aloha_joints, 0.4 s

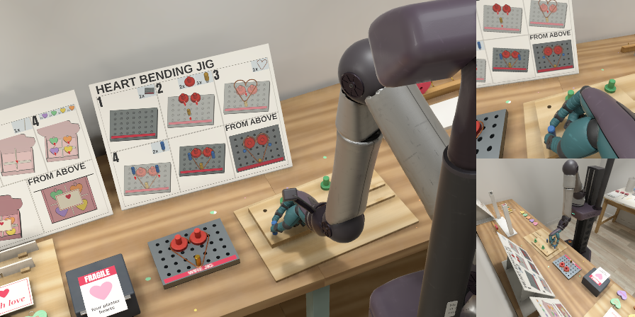R joints -33 48 4 127 18 -49 49, 447 274 56, 21 61 -76, 94 -33 0, 3, tips 15 34 124, 16 59 125, 6 43 74, -10 40 66, -21 40 59. Torso joints 663. Camera -531 434 1197, 72 -7 -69, -17 -98 -8
[-0.574, 0.834, 0.072, 2.223, 0.309, -0.850, 0.856, 0.03, 0.015, 0.034, 0.124, 0.016, 0.059, 0.125, 0.006, 0.043, 0.074, -0.010, 0.040, 0.066, -0.021, 0.040, 0.059, 0.663]

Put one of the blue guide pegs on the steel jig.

[-0.600, 0.714, 0.076, 2.230, 0.358, -0.742, 0.806, 0.00, 0.015, 0.035, 0.124, 0.016, 0.057, 0.125, 0.006, 0.043, 0.073, -0.010, 0.040, 0.065, -0.021, 0.040, 0.058, 0.663]
